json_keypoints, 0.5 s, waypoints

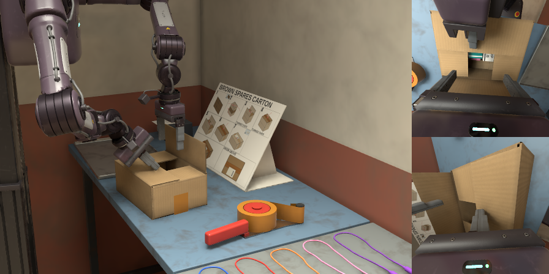R 328 -52 939, 62 24 -74, -70 -26 -67, 0. L 384 -4 998, 0 0 -100, -36 93 0, 110. Base. Camera 213 -1615 1511, 16 94 -30, 98 -17 -1
{"right": {"points": [253.0, -81.0, 1028.7, 335.0, -49.8, 946.1, 321.0, -55.1, 932.7]}, "left": {"points": [383.4, -3.7, 1117.8, 360.4, 56.5, 997.5, 407.4, -64.7, 998.1]}, "base": [0.0, 0.0, 0.000]}

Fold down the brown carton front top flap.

{"right": {"points": [254.5, -80.5, 1026.5, 336.3, -49.1, 944.0, 322.3, -54.4, 930.6]}, "left": {"points": [438.9, 17.1, 1140.9, 415.3, 77.6, 1020.9, 462.4, -43.6, 1020.9]}, "base": [0.1, 0.0, 0.000]}
